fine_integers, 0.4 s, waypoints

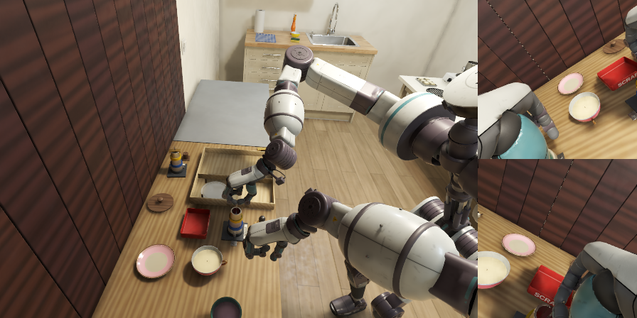R 706 -242 154, 13 6 -99, 93 -36 10, 0, tips 24 48 133, 28 66 135, 9 55 79. L 707 10 201, 1 0 -100, -94 34 0, 27, tips 21 -25 153, 22 -91 155, 9 -54 92. Camera 936 414 900, -26 -75 -61, -95 30 4
70587,-24215,15425,25542,17678,2253,0,2404,4791,13256,2778,6565,13474,875,5504,7905,70718,972,20143,-18067,25640,-25,2746,2145,-2477,15325,2176,-9131,15461,877,-5394,9245

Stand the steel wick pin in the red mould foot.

70605,-24221,14791,25546,17678,2251,12,2534,5373,12976,2911,6054,13167,874,5461,7921,70734,958,20132,-18069,25640,-23,2723,2142,-2449,15325,2172,-9103,15462,874,-5477,9237
